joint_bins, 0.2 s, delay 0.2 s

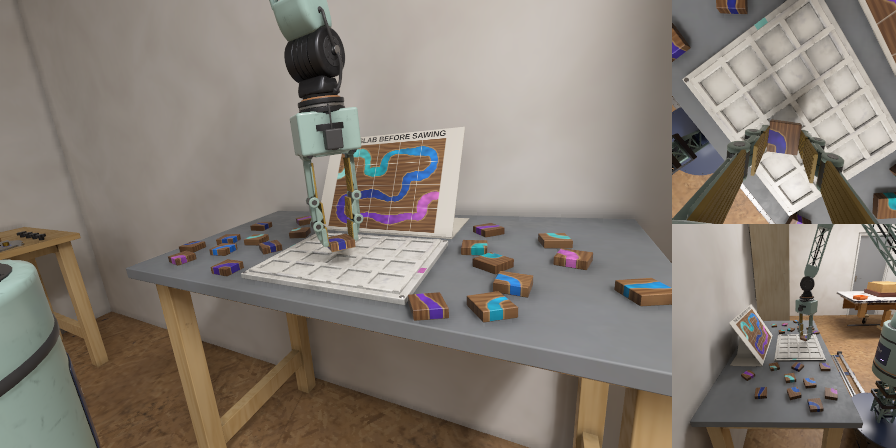R joints 11 36 129 -4 15 -55, 604 -122 907, 0 -2 -100, 74 -67 2, 50. Torso joints 155. Base. Camera 20 -489 1102, 82 52 -25, 51 -86 -11

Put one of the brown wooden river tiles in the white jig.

114 129 127 132 129 94 59 128 128 128 128
